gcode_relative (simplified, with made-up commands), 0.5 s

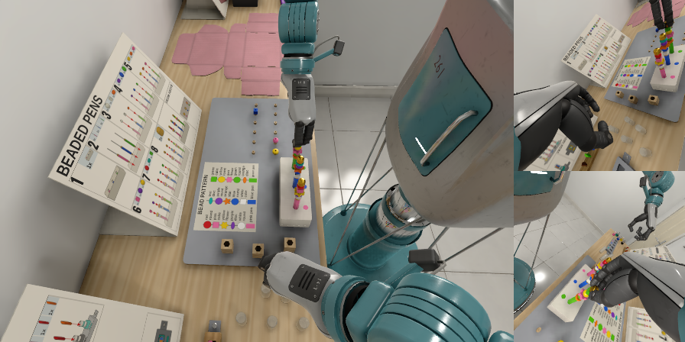R 362 -15 175, 0 -1 -100, -2 100 -1, 6, tips 15 37 125, 24 58 126, 6 58 125. L 393 311 212, 0 -1 -100, -86 51 0, 13, tips 17 -27 106, 17 -66 107, 6 -44 74. Base. Camera 438 398 660, 2 -55 -84, -100 -3 -1

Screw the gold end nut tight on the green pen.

T1 G91 G1 X-1.1 Y0.4 Z0.1 A0.0 B-0.1 C-26.0 S0.0
T2 G91 G1 X0.0 Y0.0 Z0.0 A0.0 B0.0 C0.0 S13.1
